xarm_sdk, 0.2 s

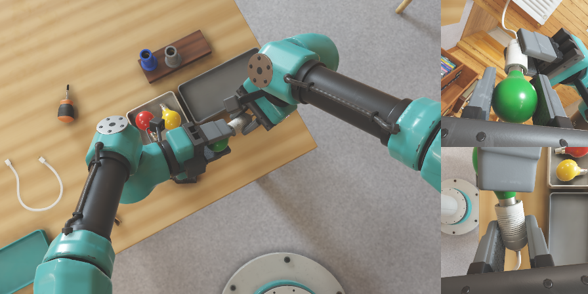R 643 -25 174, -13 56 -82, 96 29 4, 27. L 622 32 192, 5 -97 -25, 42 -21 88, 44. Camera 490 86 964, 15 -6 -99, -36 -93 0
right.set_servo_cartesian([642.7, -25.2, 174.4, 177.2, -35.1, 108.4])
right.set_gripper_position(245)
left.set_servo_cartesian([622.4, 32.0, 192.3, 105.9, 23.1, 9.5])
left.set_gripper_position(394)

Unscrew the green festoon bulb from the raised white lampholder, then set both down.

right.set_servo_cartesian([643.1, -26.8, 174.9, 177.0, -35.1, 108.6])
right.set_gripper_position(3)
left.set_servo_cartesian([622.1, 33.0, 192.5, 105.9, 22.1, 9.2])
left.set_gripper_position(339)
